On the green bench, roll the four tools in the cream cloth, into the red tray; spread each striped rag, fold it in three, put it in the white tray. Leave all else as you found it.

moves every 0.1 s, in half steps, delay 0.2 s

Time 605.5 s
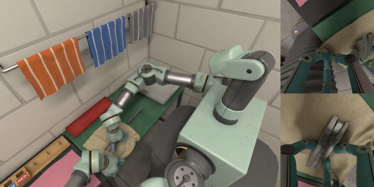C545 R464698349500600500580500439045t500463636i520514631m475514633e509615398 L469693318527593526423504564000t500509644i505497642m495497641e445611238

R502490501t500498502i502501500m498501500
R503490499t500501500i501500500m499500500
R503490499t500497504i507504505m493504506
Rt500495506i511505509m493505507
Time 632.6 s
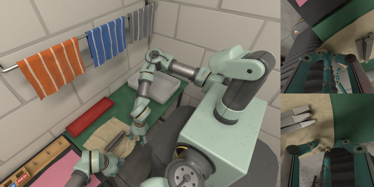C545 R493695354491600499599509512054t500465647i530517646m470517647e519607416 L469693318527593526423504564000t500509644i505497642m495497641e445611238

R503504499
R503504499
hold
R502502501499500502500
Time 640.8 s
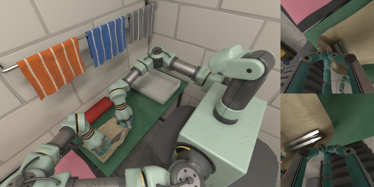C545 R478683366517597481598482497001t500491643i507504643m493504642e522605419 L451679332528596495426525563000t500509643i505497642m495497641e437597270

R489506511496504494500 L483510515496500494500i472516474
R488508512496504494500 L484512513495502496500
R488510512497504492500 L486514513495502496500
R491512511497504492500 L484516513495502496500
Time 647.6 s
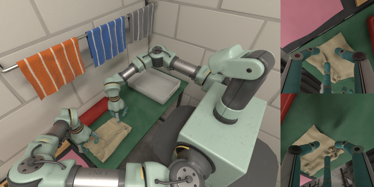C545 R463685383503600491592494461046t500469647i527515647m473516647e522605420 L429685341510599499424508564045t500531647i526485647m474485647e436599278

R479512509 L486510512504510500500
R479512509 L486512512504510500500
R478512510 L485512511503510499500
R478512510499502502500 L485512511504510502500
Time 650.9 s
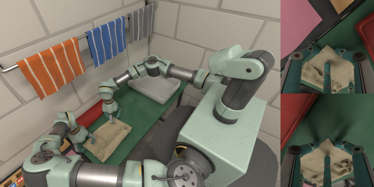C545 R453695387501599489592495461046t500469647i527516647m473516647e517614413 L422695347510599502433505574045t500531647i527485647m474485647e435607284

R502504501500498500500 L503502499
R503502499 L503504499
R503504499
R504498500 L503496499
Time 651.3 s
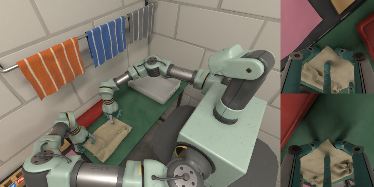C545 R453696388501599490592495461046t500469647i526516647m473516647e517615413 L422696347510599502433505574045t500531647i527485646m474485647e435607284

hold
hold
Ri501500500
hold
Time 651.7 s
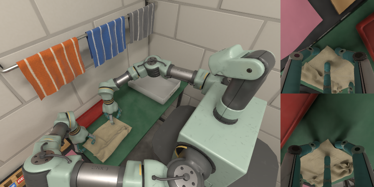C545 R453696388502599490592495461046t500469646i526516647m473516647e517615413 L422696347510599502434505575045t500531647i527485646m474485647e435607284

hold
L504498502
R503498499 L504500502
R503500499i501499500
L504502500
Rt500503499i497498499m504498499 Lt500498499i497501499m504502498
Rt500507498i491495497m509494497 Lt500494498i493504498m508505497
Rt500512496i485492494m515491494 L503500499t500491497i489506496m512507495
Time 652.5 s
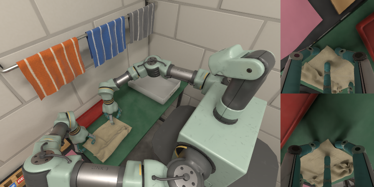C545 R453696387501599490592495461043t500470646i526515646m475515646e517615413 L422696347510599502433505574043t500530646i526485646m475486646e435607284

Rt500510497i487493495m513492495 Lt500492498i489506496m511506496
R504498500t500495502i506503503m494504503 L503498499t500504502i504498502m494496502
R504496500
L504496500m490494504
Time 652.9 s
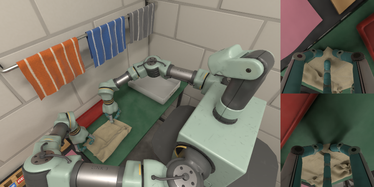C545 R453697387501599489592495461020t500479644i515509642m486508642e517615413 L422696347510599502433505574025t500523644i517490643m484491643e435607284

Rm495503501 Lt500506502
Rt500497501i503502501 Li503498501
Lt500504501i503498501
Rt500497501i503502501 Li503498501
Lt500504501i503498501
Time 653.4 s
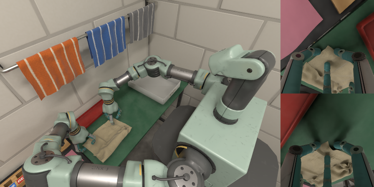C545 R453696387501599490592495461042t500471647i525514646m475515647e517615413 L422696347510599502433505574042t500530646i525486646m475485647e435607284

Rt500499501i501501501m500499500 Lt500502501i502499501m501501500
Rt500503499i497498499m504498499 Lt500497499i497502499m505503498
Rt500508497i490494496m510494496 Lt500491497i489506496m512507495
Rt500513495i484491493m515491493 Lt500485495i482511492m518510492
R503500499t500510497i488493495m512493495 Li484509492m515509493
Rt500500501i500500501m500500501 Lt500495499i494504498m506503499
R504500500i505503504m495503504 L504498500t500505503i506496505m493496505
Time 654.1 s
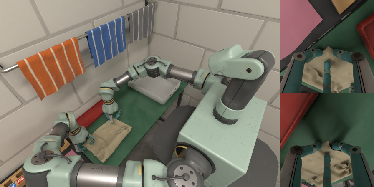C545 R453697387501599490592495461019t500480643i514508642m485508642e517615413 L422696347510599502433505574016t500519643i513493642m487493641e435607284

R504500500 Lt500507504i510494507m490494506
R504502500i503502502m496502502 L502502501
R504504500t500498502i502501501 L502502501
Rm498501501
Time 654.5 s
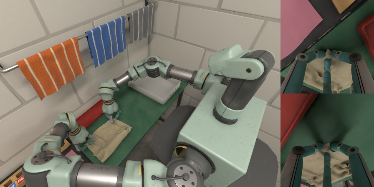C545 R453697387501599490592495461023t500479644i516509645m483510645e517615413 L422696347510599502433505574021t500520644i516491645m484491645e435607284

R504502500i503502501
hold
Rt500497501 L503502499i503499501
R504502500t500496501i503502501m498501500 Lt500504502i504498501m498499501
Rt500495502i504502502m497502501 Lt500505502i506497502m496498501
Rt500495502 L503500499t500506502
Rt500494502i505503502 Lt500507502i506497502
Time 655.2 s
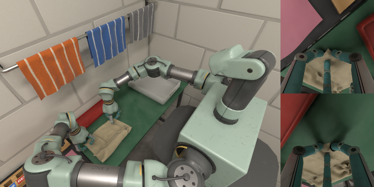C545 R453697387501599490592495461027t500479645i518510645m480511646e517615413 L422696347510599502433505574025t500520645i517490645m481489646e435607284

R502502501t500495502m501500500 Lt500505502m500500501
R502500501 Lt500504502m501500500
Ri503502502
R504502502t500501500i497498499m504497498 Lt500498500i497502499m505503498
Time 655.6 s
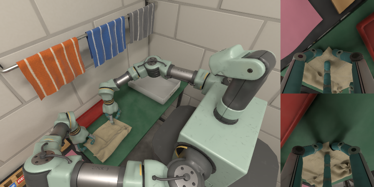C545 R453696387501599490592495461031t500477646i520512646m479512647e517615413 L422696347510599502433505574031t500523646i520488646m479488647e435607284

Rt500508497i489494495m511493495 Lt500492497i488507495m513507494
R504502502t500514494i483490491m517490491 L503502499t500486494i482511491m518511490
R504500500m514492493 Li485509493m514508493
Rt500511495i487492493m513493493 Lt500491496i489506494m510506495
R504496500t500507497i493497497m508494496 L504496500t500497500i494502499m505502499
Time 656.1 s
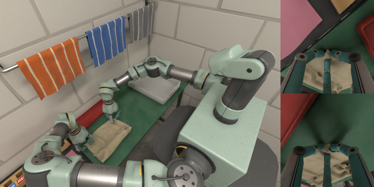C545 R453697387501599490592495461006t500486643i508504640m492506641e517615413 L422697347510599502433505574004t500512642i508496641m492496640e435608284

R504498500t500504500i496499500m504497499 L504498500t500500501i498500500m502500500
R504500500t500502500i498501501m502498500 Lt500502502i500499502m500499502
R504502500t500500501i500502502m499500501 L504502502t500502502i501498502m499498502
R503502499t500499501i501502502m499500502 Lt500503502i503498502m497498503
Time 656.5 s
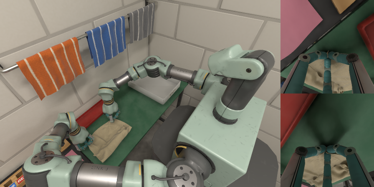C545 R453697387501599490592495461004t500487643i508503641m492505642e517615413 L422697347510599502433505574004t500512643i508496642m492496641e435608284

Rt500498502i503503503m497501502 L504502500i503498502m497498502
Rt500497502m497501502 Lt500504503m497498502
R504502500t500496502i503502502 L503502499i503498502
Rt500495503i504502502m496502502 Lt500505503i504497502m497498502
Rt500494503i506503502m495503502 Lt500507503i506497503m496497502
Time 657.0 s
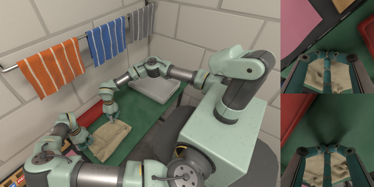C545 R453697387501599490592495461009t500488644i510506644m489507644e517616413 L422697347510599502433505574008t500512644i510494644m489494645e435608284

Rt500494503i506504503 Li506497502m495497501
Rt500493503i506504503 Lt500508503i507496503
Rt500492503i506504503 Lt500509503i507496503
Rt500491503i507504502 Lt500509503i507496503
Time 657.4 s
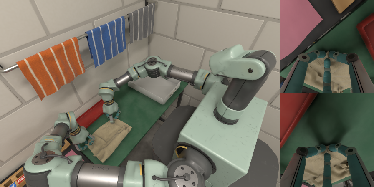C545 R453697387501599490592495461016t500486645i513507645m484509646e517616413 L422696347510599502433505574016t500514645i513493645m484491646e435608284

Rt500491503i507505502 L503504499t500509503i508496503
Ri507504503 Lt500509503i508496503
Rt500492503i506504503 Lt500508503i507496503
hold
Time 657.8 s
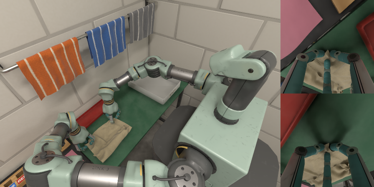C545 R453696387501599490592495461021t500482646i516509646m484509646e517615413 L422696347510599502433505574021t500518646i516491646m483490646e435608284

Rt500493503 Lt500500501i498501500m503502499
Rt500493503i506503503 Lt500495498i493504497m507504496
Rt500499501i500499500m502498499 Lt500490496i487508493m513508493
R504506500t500508497i489493495m511493495 L503504499t500484493i481511488m519511489
R504504500t500515493i481488489m519489489 Lt500489495i486508491m514508492
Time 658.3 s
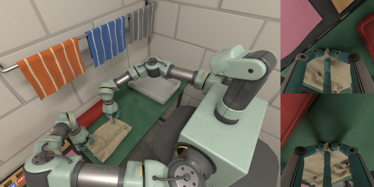C545 R453696387501599490592495461022t500481646i516510646m484509646e517615413 L422696347510600503433505575014t500516645i513493645m487493644e435608285

Rt500516492i480488487m520489488 L504498500t500493497i491505495m509505495
Rt500509496i488494493m511494493 L505500498t500496498i494503497m506504497
Rt500505498i492496496m507497496 L505502498t500498500i496502499m504502499
R504500500t500503500i495498498m505498499 Lt500500501i498501500m502501500
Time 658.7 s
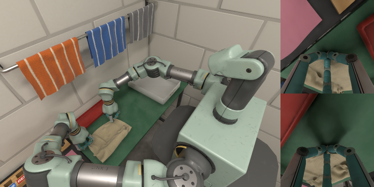C545 R453697387501599490592495461002t500490643i508504642m493503642e517616413 L422697347510599502433505574002t500510643i507496642m492496642e435608284

Rt500501500i497499499m503499499 L504502500t500501501i500500501m500500501
Rt500500501i499500500m501500501 Lt500502501i501499501m499499501
R504504500t500499501i500500501m500501501 Lt500502502i502499502m498499502
Rt500498501i501501501m498501501 Lt500503502i503499502m497498502
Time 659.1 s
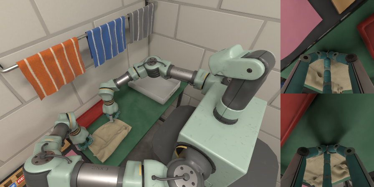C545 R453697387501599490592495461004t500490644i509505644m492504644e517616413 L422697347510599502433505574005t500511644i508495644m490495644e435608284

Rt500497502m498501502 Li503499502
Ri501501501m498501501 Lt500504502
Rt500496503i502502502m497502502 Li504498502m498499501
Rm499501501 L506504500i502499501m499500500
R503504497t500500501i498499499m504498498 Lt500500501i498501499m504502498
R503504497t500503499i493496497m509495496 Lt500496498i493504496m509505495
Rt500502499i495497497m507496496 Lt500494498i491505495m511506494
R505502498t500508496i488493492m513493492 L507502499t500489494i484509489m516509489
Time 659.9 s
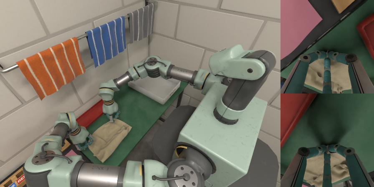C545 R453697387501599490592495461003t500490644i509505644m492505644e517616413 L422697347510599502433505574004t500510644i508495644m491495644e435608285

Rt500517490i476486482m524486481 Lt500480487i474515478m527515478
R505502498t500524483i469482471m532482470 Lt500477484i470518473m530518472
Rt500524483i469482471 Lt500477484m530518472
R505502498 L505502498i471517473
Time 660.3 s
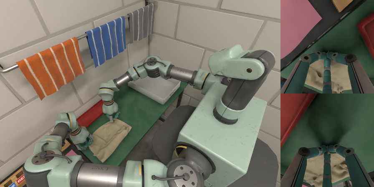C545 R453697387501599490592495461001t500492643i507505644m493504644e517616413 L422697347510599502434505575001t500509643i506496643m492495643e435608285

hold
R505504498
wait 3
R505500498 L503500499
R505496498500500500500 L504496500
R506490496502502501500 L505490498501498503500
R507482499 L506484496
R508476497503502503500 L506476496503498503500
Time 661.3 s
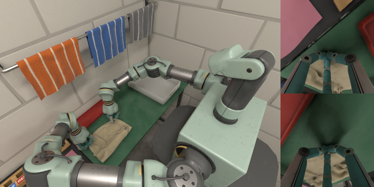C545 R453697386501600490592495461001t500492643i507505644m493504644e517615413 L423697347510600502433505574000t500509643i506496643m492495643e435608284

R510472498503502503500 L508472497
R510474496503502503500 L510472498504498502500
R510474496503502503500 L510474496
R511474494503502503500 L509474493503498503500
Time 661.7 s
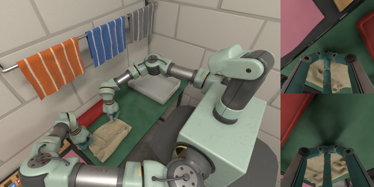C545 R454693386499600492592497460001t500492643i507505644m493504644e518612415 L423693346508600504433503574000t500509643i506496643m492495643e435605282

R514474493503504503500 L510474491503498503500
R514474493 L513476490503496503500
R516476492503504503500 L515476491504496502500
R516476492 L515476489504496502500
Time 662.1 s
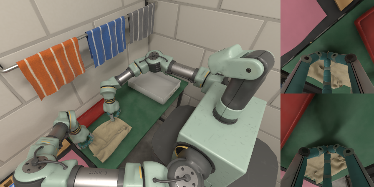C545 R456689385497600493591500458001t500492643i507505644m493504644e519608416 L425689345507600506431500573000t500509643i506496643m492495643e436603278

R517478490503504503500 L515476489504496502500
R517478490 L516478487504498502500
R518480488503504503500 L516480487503496503500
R518480488502502505500 L518480488505496504500
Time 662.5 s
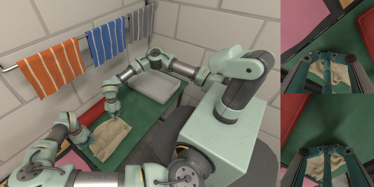C545 R458686383496600495590502456001t500492643i508505644m493504644e520605418 L427686343506599508430498571000t500509643i506496643m492495643e436601274

R520480489504502506500 L520480489
R520482489502504505500 L519480486505498504500
R521482487503504503500 L519480486506498502500
R521484487503504503500 L520484484506496502500
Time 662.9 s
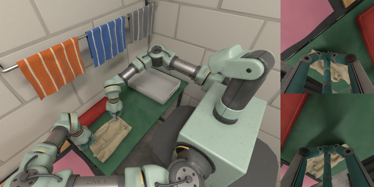C545 R461682381492600497589506454001t500492643i508505644m493504644e522602419 L430682341503599511428494570000t500509643i506496643m492495643e437599269

R523484486503504503500 L521486485504496502500
R523488486504504506500 L521488485503496503500
R523490486 L521488485505496504500
R523492486502502505500 L521490485505496504500
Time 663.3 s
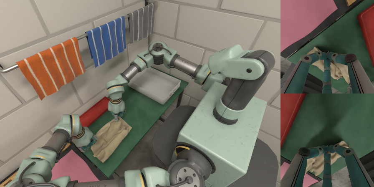C545 R464680379490600499588508453001t500492643i508505644m493504644e523599420 L432681339502599514427492568000t500509643i505496643m492495643e437598264

R521492485503502503500 L521492485505496504500
R522492483503504503500 L523494486
R522494483505504504500 L524494484505498504500
R524496484504504506500 L524494484506496502500
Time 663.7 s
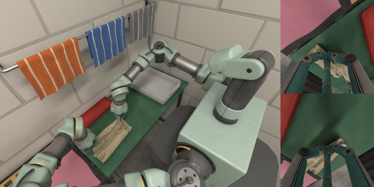C545 R467679377488599501587511452001t500492643i508505644m493504644e524597421 L435680336499599517426488566000t500509643i505496643m492495643e438598260

R524496484 L524494484506496502500
R524496484502502505500 L524496484506496502500
R523496486502504505500 L524496484505496504500
R523500486504504506500 L524500484505496504500
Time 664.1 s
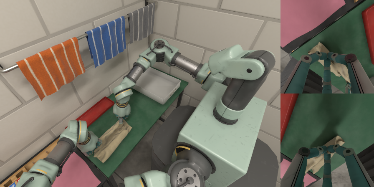C545 R470679374485599503586515450001t500492643i508505644m493504644e524596421 L439679333497598520425485564000t500509643i505496643m492495643e439599255

R523502486504504506500 L522500483505496504500e505504483
R522504483504504506500 L521504485505496504500e504504484
R521506485 L521506485506496502500e505506483
R521508485502504505500 L521508485506496502500
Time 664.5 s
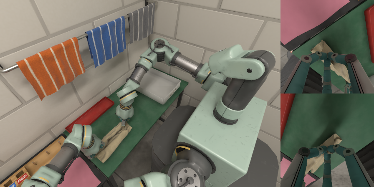C545 R474680371481598506583519448001t500492643i508505644m493504644e524596420 L443680330494597523423481561000t500509643i505496643m492495643e440600251

R521508487502504505500 L521508485506496502500
R521508487504504506500 L521508485505496504500
R518510488 L521510487505498504500
R518512488503502503500 L521512487505498504500
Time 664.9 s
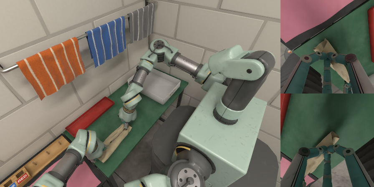C545 R477681369479597508582522447001t500492643i508505644m493504644e523596419 L445681328492596526422478559000t500509643i505495643m492495643e441602247

R518514488503502503500 L518514488506498502500
R517516490504502506500 L520516489504498502500
R517518490 L517516490504496502500
R515518491502502505500 L517518490503498503500
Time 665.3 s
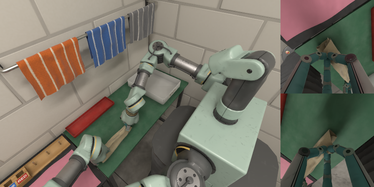C545 R479684367477597510581525447001t500492643i508505644m493504644e522598418 L448684326490595528422475557000t500509643i505495643m492495643e442604244

R515518491502502505500 L516516492505498504500
R512518492 L516518492
R512518492503500503500 L514518493503498503500
R511518494503500503500 L511518494503498503500
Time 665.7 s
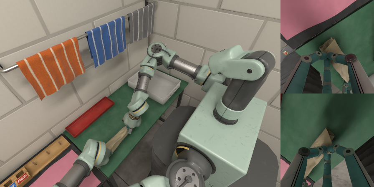C545 R481687365474596512579528446001t500492643i508505644m493504644e520600417 L450687325488595530422472556000t500509643i505495643m492495643e443607243

R509518495503500503500 L511516494
R508514497 L510514496
R505510498 L508510497501500503500
hold
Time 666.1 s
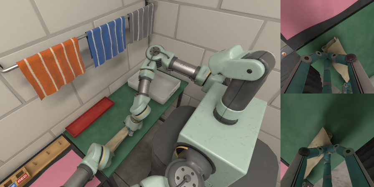C545 R482691364473595513579530447001t500492643i508505644m493504644e519602415 L452691323487594531422470555000t500509643i505495643m492495643e443610242

hold
R503498499
hold
hold
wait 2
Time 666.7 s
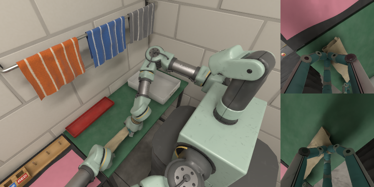C545 R482692364472595513579530447001t500492643i508505644m493504644e519603415 L452692323486594532422470555000t500509643i505495643m492495643e443610242

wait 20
R504498500502500501500 L504498500
R504500500 L504500500
R504502500 L505502498
R507506499 L506504496
R507508499499500502500 L506506496
